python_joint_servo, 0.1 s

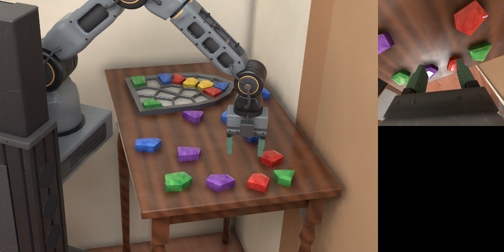R joints 80 38 94 0 48 -97, 143 -490 861, 1 0 -100, 29 -96 1, 63. Torso joints 460. Base. Camera -1126 -833 1680, 81 31 -50, 38 -93 3
arm.servo_j([1.404, 0.667, 1.639, 0.007, 0.832, -1.698])
arm.gripper.move(0.063)
torso.move(0.460)
base.move(0.000, 0.000, 0.000)

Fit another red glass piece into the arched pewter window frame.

arm.servo_j([1.463, 0.757, 1.477, -0.004, 0.897, -1.576])
